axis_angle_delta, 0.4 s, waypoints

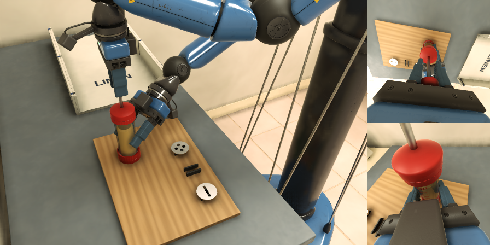R 552 -83 79, 81 32 -50, 37 -93 0, 49. L 555 -82 238, 0 0 -100, -10 -99 0, 31. Base. Camera 715 517 642, -37 -67 -65, -88 48 1

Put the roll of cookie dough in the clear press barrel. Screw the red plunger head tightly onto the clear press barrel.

right position: 0.0 0.0 0.0; gripper: 3.8
left position: -0.1 0.0 0.0; rotation: 0.00 0.00 -1.00 14.1; gripper: 2.1
base: 0.0 0.0 0.0
